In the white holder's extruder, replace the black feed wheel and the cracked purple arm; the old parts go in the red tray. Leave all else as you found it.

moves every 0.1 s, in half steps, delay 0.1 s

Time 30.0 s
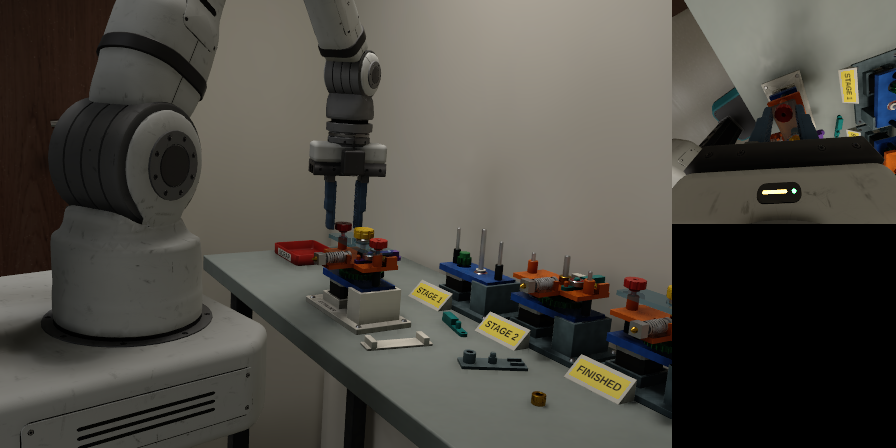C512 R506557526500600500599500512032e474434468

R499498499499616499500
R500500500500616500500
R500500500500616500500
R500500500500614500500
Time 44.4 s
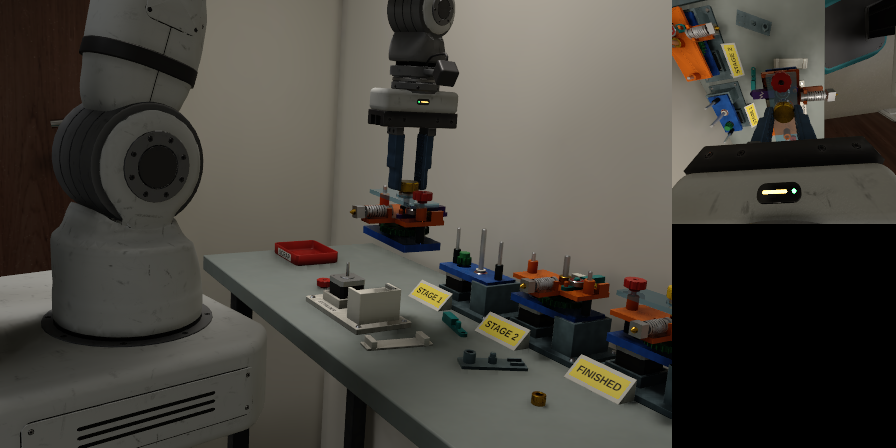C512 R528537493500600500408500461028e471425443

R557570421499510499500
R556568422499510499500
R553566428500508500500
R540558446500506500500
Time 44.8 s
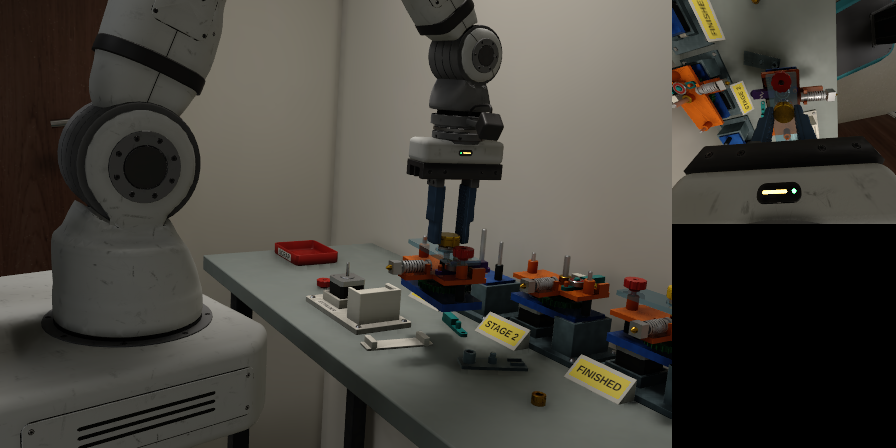C512 R540552477500600500405500467028e482429444

R525548465
R512528483499502499500
hold
hold
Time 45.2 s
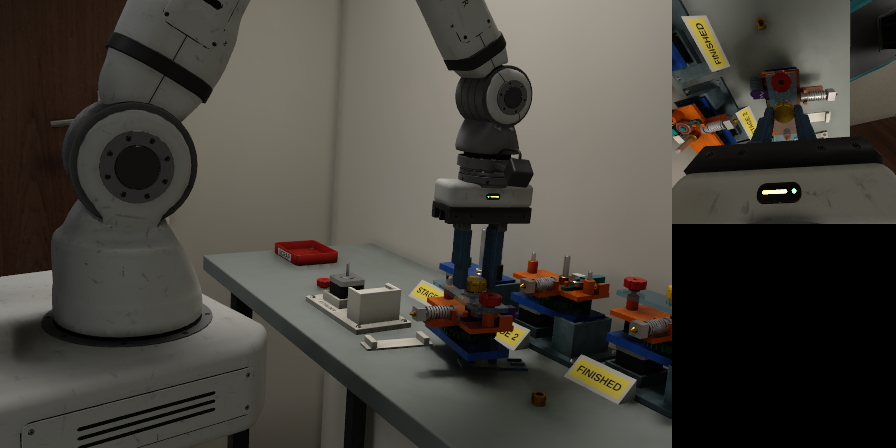C512 R547562469500600500405500470028e492432444

R499498501
hold
hold
hold
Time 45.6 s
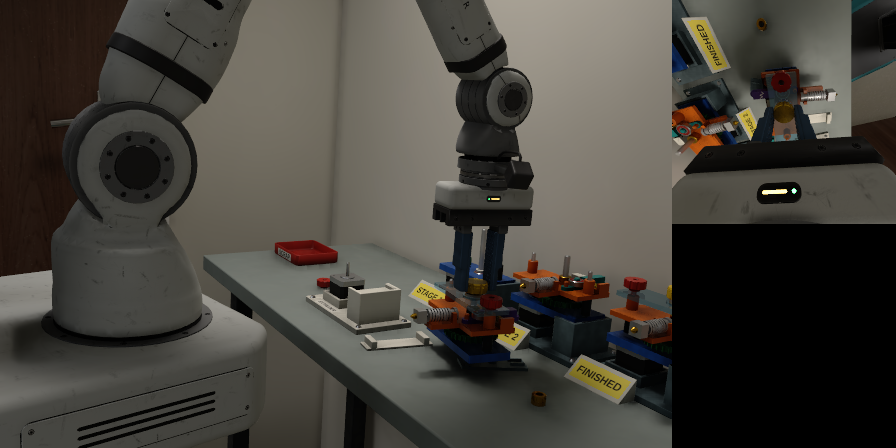C512 R547562469500600500404500470028e492433444

R500486500
R500472500
R500458500
R500450500
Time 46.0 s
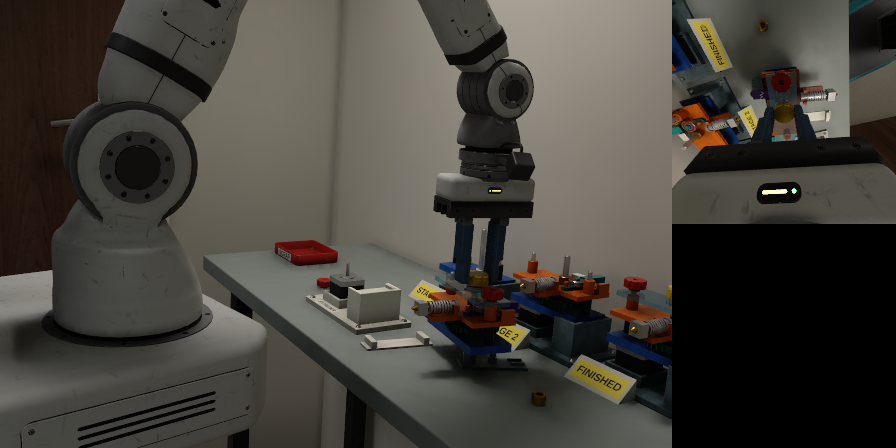C512 R547559469500600500404500470028e491432443

R499444501
R494444508500498500500
R479456525500496500500
R468472542500496500500
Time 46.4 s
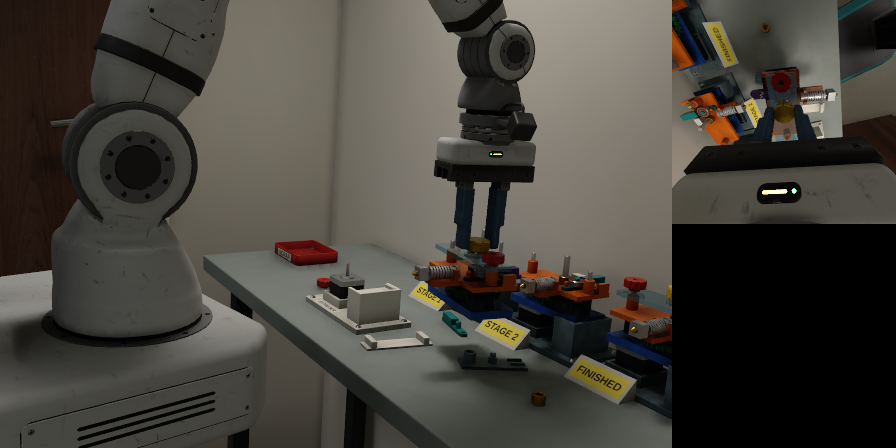C512 R545547471500600500405500469028e482428441

R459486553499494501500
R457494557501492501500
R456498558501492501500
R454498560500494500500
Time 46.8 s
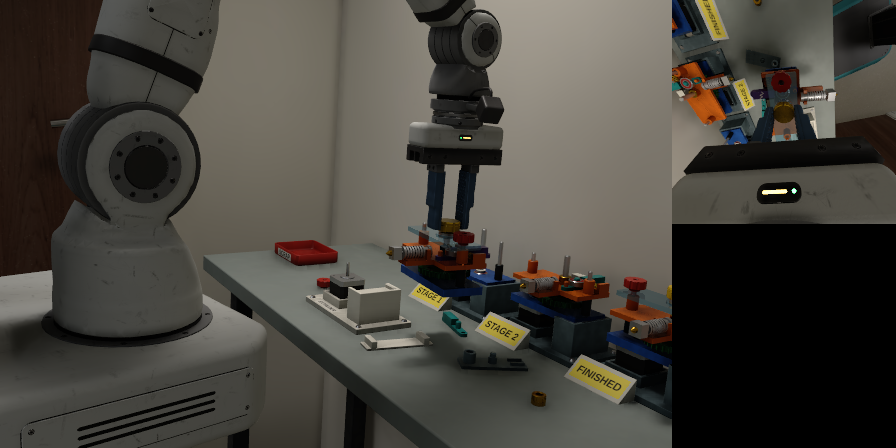C512 R537546481500600500406500465028e478427443

R454498560500494500500
R456498558500494500500
R455496557501492501500
R456496558501492501500
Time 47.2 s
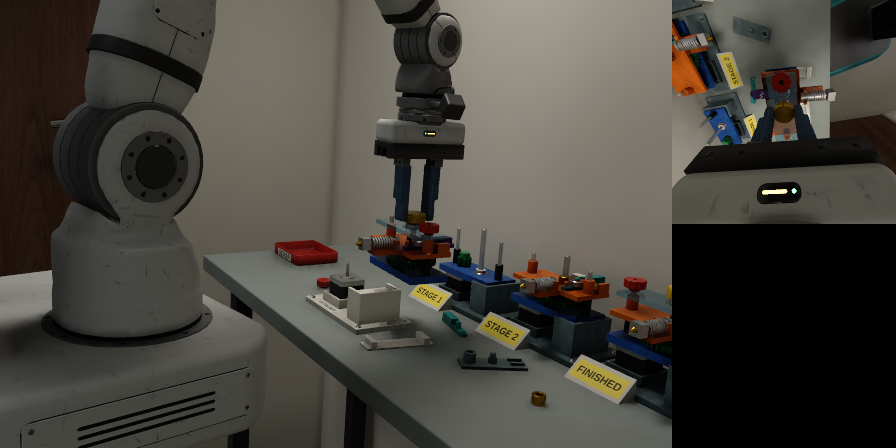C512 R528546493500600499408500461028e475427446

R456498558500494500500
R457498557500494500500
R457498554500494500500
R462498547501494501500
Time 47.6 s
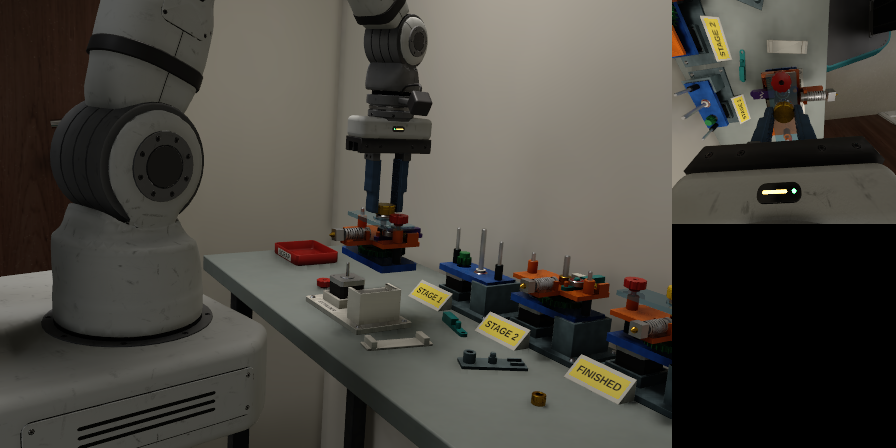C512 R518546505500600500410500456028e473427451

R472506535
R484512521500496500500
R493508510500498500500
hold
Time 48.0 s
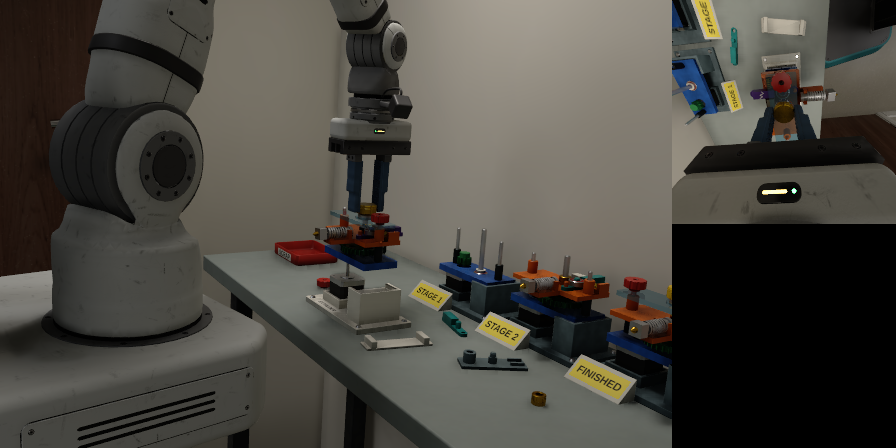C512 R513548512500600499412500453028e472428455

hold
R500498497
hold
hold
hold
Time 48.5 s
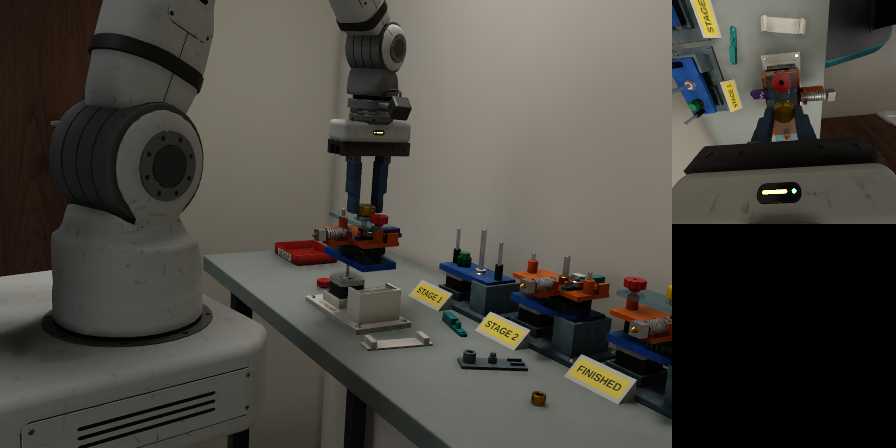C512 R513548512500600500411500454028e472428455

R500498500
R500502500
R501506499
R500508497
R499506499
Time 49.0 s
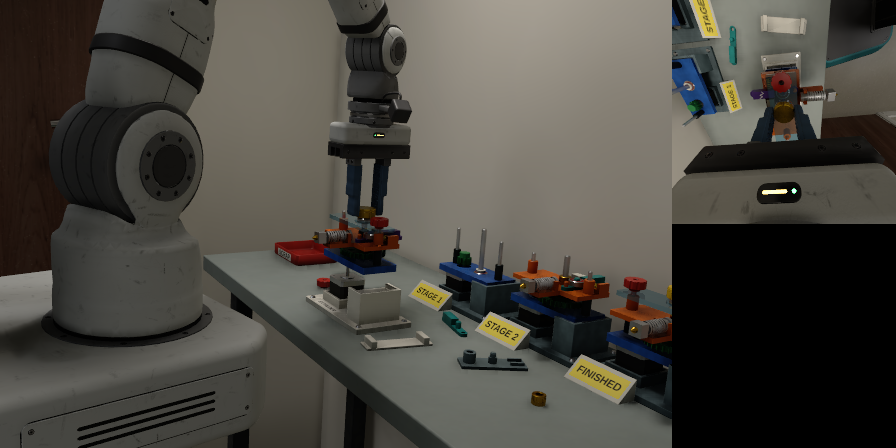C512 R513549512500600500411500454028e472429456

R500506500
R500504500
R500504500
R499504499
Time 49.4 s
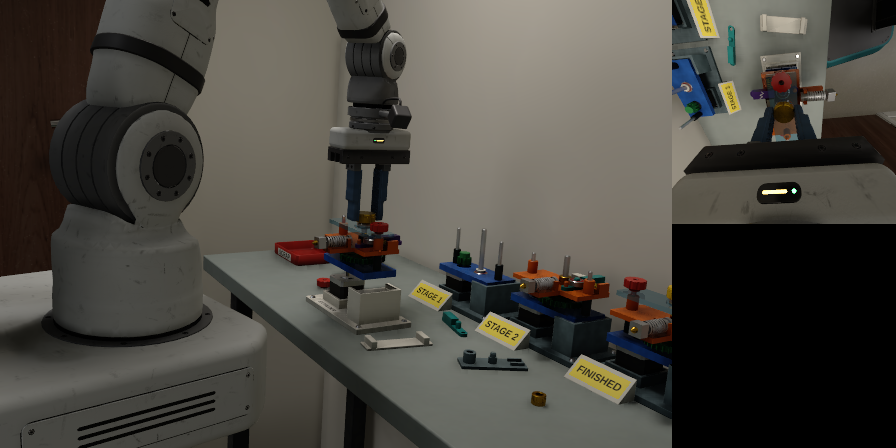C512 R513551512500600500411500454028e473429456

R500506500
R500504500
R500504500
R499504499
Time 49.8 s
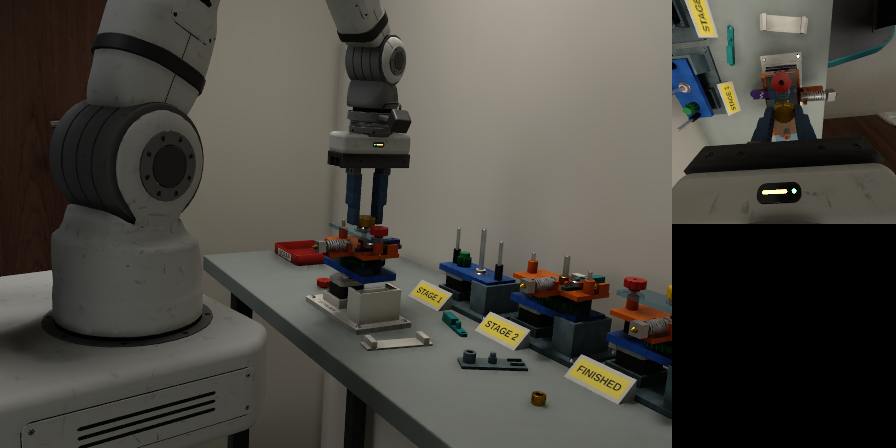C512 R513552512500600500411500454028e474430457

hold
R500502500
R500502500
R500502500
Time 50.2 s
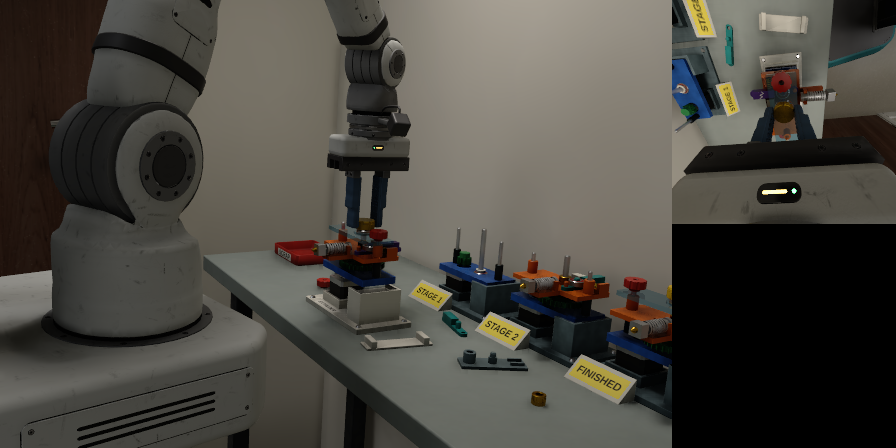C512 R513553512500600500411500454028e474430458

R500502500
R499504499
R499504499
R500502500
